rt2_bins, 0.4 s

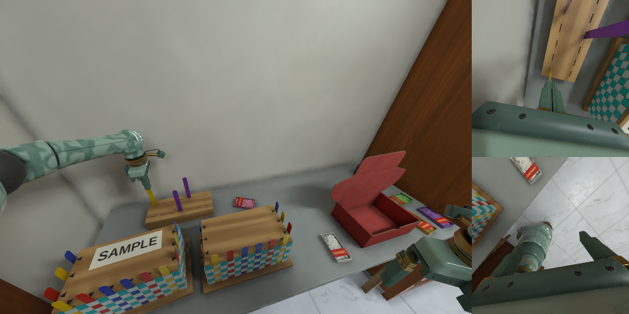R 357 -281 1037, 0 0 -100, 0 -100 0, 110. L 495 523 947, 0 1 -100, -83 -55 0, 0. Base. Camera 146 27 1409, 80 25 -55, 30 -95 0

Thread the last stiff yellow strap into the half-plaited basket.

0 128 128 128 128 128 128 0 127 125 183 128 129 146 255 128 128 128
